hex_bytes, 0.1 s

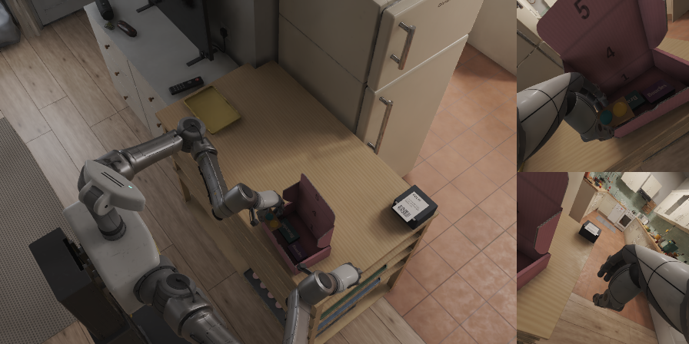R 236 1556 594, 12 99 8, 84 -14 53, 36, tips 14 25 134, 25 77 136, 6 77 135, -11 43 71. L 8 1613 869, 1 100 1, -86 1 -51, 41, tips 13 -15 134, 26 -73 135, 6 -73 135, -11 -45 66. Base. Camera 2549, -2 84 55, 100 2 0

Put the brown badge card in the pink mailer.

800800800800800800A8A8008008008008008008008008008008008008A6763858800800800BDD800800800800800800800800800800800800800800800
